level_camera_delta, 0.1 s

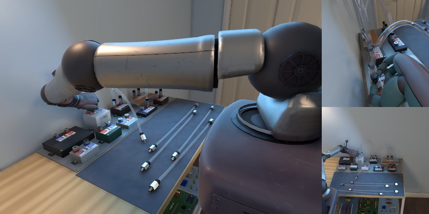R -346 347 814, -33 71 62, 86 -4 50, 6, tips 18 32 107, 18 61 108, 7 46 62, -11 44 55, -22 42 50. Base. Camera 451, -1 40 91, 100 3 0

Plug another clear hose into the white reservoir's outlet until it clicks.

R502504500500500500494t502524484i506476481m500500499r500500500l500500500 B500500500
